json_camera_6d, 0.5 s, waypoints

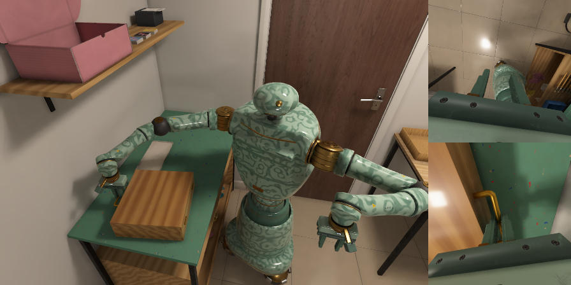R -446 251 1164, 2 79 61, -100 -3 7, 10. L 395 354 851, 2 80 60, -96 -15 23, 41. Base. Camera 1750, -2 -80 -60
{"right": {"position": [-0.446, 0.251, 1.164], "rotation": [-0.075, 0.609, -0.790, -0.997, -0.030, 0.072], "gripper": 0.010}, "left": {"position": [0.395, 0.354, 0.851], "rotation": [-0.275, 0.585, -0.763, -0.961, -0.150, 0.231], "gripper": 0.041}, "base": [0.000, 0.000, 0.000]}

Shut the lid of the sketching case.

{"right": {"position": [-0.448, 0.251, 1.165], "rotation": [-0.075, 0.614, -0.786, -0.997, -0.030, 0.072], "gripper": 0.025}, "left": {"position": [0.394, 0.354, 0.851], "rotation": [-0.274, 0.585, -0.763, -0.961, -0.149, 0.231], "gripper": 0.041}, "base": [0.000, 0.000, 0.000]}
